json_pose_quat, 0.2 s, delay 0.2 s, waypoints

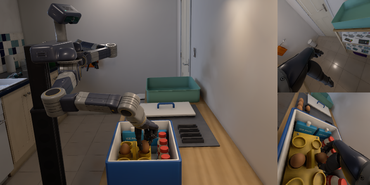R 385 -546 138, 0 0 -100, 67 75 0, 35, tips 16 21 124, 24 71 126, 7 71 125, -10 43 56, -22 42 51. L 162 627 273, 0 0 -100, -71 -71 0, 96, tips 15 12 123, 21 -106 124, 4 -106 125, -13 -107 122, -28 -104 102. Base. Camera 236 -1447 612, 14 95 -27, 99 -16 -4
{"right": {"position": [0.385, -0.546, 0.138], "rotation": [0.001, 0.356, 0.934, -0.001], "gripper": 0.035, "thumb": [0.016, 0.021, 0.124], "index": [0.024, 0.071, 0.126], "middle": [0.007, 0.071, 0.125], "ring": [-0.010, 0.043, 0.056], "little": [-0.022, 0.042, 0.051]}, "left": {"position": [0.162, 0.627, 0.273], "rotation": [0.001, 0.924, -0.382, 0.001], "gripper": 0.096, "thumb": [0.015, 0.012, 0.123], "index": [0.021, -0.106, 0.124], "middle": [0.004, -0.106, 0.125], "ring": [-0.013, -0.107, 0.122], "little": [-0.028, -0.104, 0.102]}, "base": [0.000, 0.000, 0.000]}

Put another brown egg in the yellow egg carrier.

{"right": {"position": [0.385, -0.546, 0.126], "rotation": [0.003, 0.357, 0.934, 0.002], "gripper": 0.020, "thumb": [0.016, 0.033, 0.122], "index": [0.023, 0.066, 0.125], "middle": [0.006, 0.065, 0.124]}, "left": {"position": [0.162, 0.628, 0.273], "rotation": [-0.001, 0.923, -0.386, 0.000]}, "base": [0.000, -0.001, 0.000]}
